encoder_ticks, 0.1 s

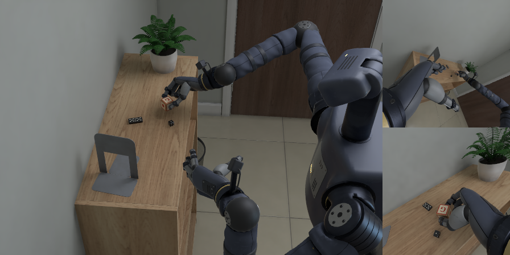R joints -40 99 29 119 33 -40 137, 574 -376 55, 60 49 -63, 64 -77 0, 18, tips 15 23 124, 15 67 125, 6 45 63, -10 42 56, -22 42 51. L joints 45 19 7 134 82 -97 90, 395 88 262, -19 -95 -23, -98 17 11, 96, tips 15 12 123, 21 -106 124, 4 -106 125, -13 -107 122, -28 -104 102. Torso joints 751. Camera 376 990 1150, 6 -75 -66, -100 -9 0
1594,3178,2377,3401,2421,1598,3605,18,15,23,124,15,67,125,6,45,63,-10,42,56,-22,42,51,2563,2263,2125,3571,2981,949,3070,96,15,12,123,21,-106,124,4,-106,125,-13,-107,122,-28,-104,102,751

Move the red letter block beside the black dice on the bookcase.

1664,3073,2345,3383,2534,1652,3375,3,16,35,122,17,56,122,6,45,63,-10,44,55,-21,41,52,2562,2263,2127,3570,2981,949,3069,96,15,12,123,21,-106,124,4,-106,125,-13,-107,122,-28,-104,102,751
